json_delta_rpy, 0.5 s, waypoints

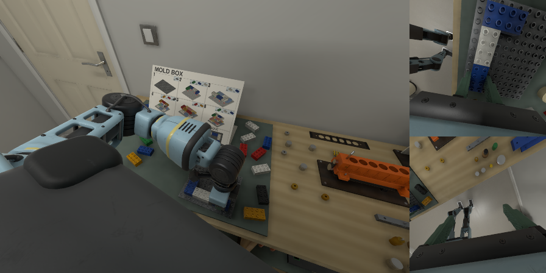R 366 -330 331, 0 0 -100, 0 -100 0, 110. L 346 125 36, 0 1 -100, 98 18 0, 30. Base. Head 33 45. Camera 126 44 565, 59 38 -71, 54 -84 0

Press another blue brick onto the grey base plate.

{"right": {"position": {"x": 1.7, "y": 0.1, "z": 1.1}}, "left": {"position": {"x": 0.5, "y": 0.3, "z": -0.5}, "rotation": {"roll": -0.3, "pitch": 0.4, "yaw": 0.0}, "grip": 0.38}, "base": {"forward": 0.2, "left": -0.1, "turn_left": 0.0}}
